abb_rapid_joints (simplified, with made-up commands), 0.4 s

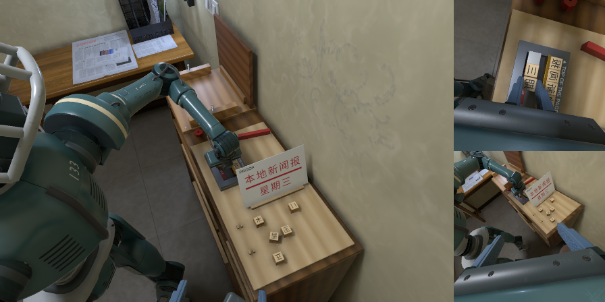R joints 71 42 -41 101 -65 89 -28, 429 -96 1230, -10 76 -64, 99 5 -10, 110. L joints 42 75 -69 115 -119 97 163, 298 428 894, -23 37 -90, 85 53 0, 25. Torso joints 470. Base. Camera 497 -215 1697, -18 65 -74, 98 17 -8
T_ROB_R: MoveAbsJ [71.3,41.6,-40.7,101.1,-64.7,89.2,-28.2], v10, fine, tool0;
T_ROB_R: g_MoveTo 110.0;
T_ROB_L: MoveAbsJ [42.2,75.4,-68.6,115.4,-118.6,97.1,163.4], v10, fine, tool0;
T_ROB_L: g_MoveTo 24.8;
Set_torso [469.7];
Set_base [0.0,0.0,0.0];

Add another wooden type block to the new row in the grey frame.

T_ROB_L: MoveAbsJ [41.6,75.3,-68.9,114.9,-119.2,96.3,163.3], v20, fine, tool0;
T_ROB_L: g_MoveTo 0.0;
Set_base [0.1,-0.2,0.0];
